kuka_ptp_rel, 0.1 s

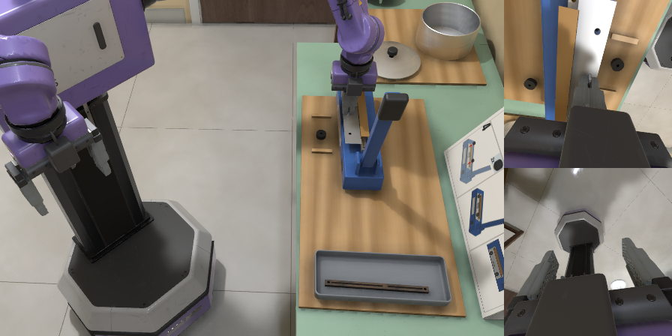R joints 170 25 32 117 -5 -82 65, 396 -153 371, 0 0 -100, 0 -100 0, 94. L joints 148 42 -18 105 -30 -41 -40, 414 484 105, 0 0 -100, -72 -70 0, 3. Torso joints 758. Base. Camera 916 -250 957, -48 41 -78, 67 74 -3

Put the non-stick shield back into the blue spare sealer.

L: PTP_REL {A1 -0.60, A2 0.12, A3 0.23, A4 -0.21, A5 -0.16, A6 0.33, A7 -0.03}
L: GRIP(0.0)
